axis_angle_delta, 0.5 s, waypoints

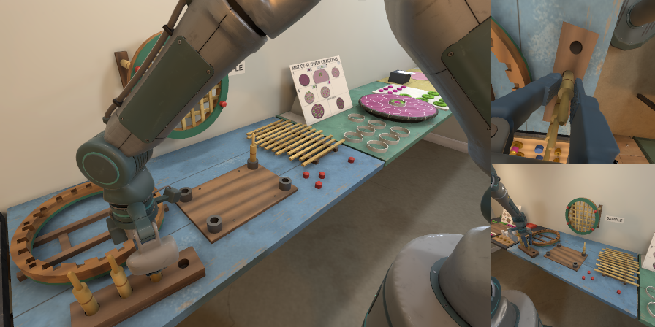R 414 444 86, -1 0 -100, -100 -1 1, 20. Base. Camera 60 455 516, 71 -45 -54, -53 -85 0

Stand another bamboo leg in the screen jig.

position: 1.5 -6.2 4.9; rotation: -0.73 0.67 -0.11 0.1; gripper: 1.0
